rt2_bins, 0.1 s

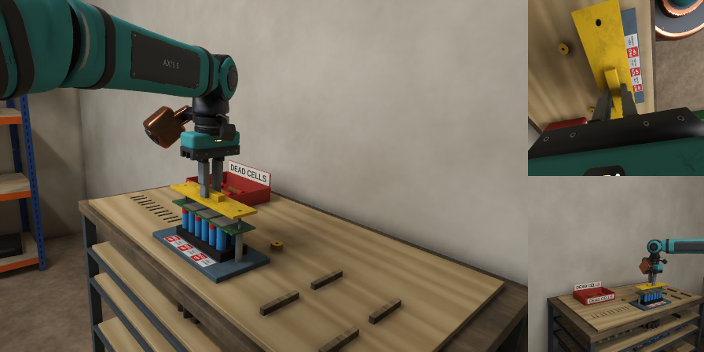R 542 -70 141, 0 0 -100, -79 62 0, 17. Base. Camera -169 -297 377, 95 16 -26, 18 -98 5

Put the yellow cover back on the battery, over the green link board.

0 128 128 126 128 128 128 236 128 128 128
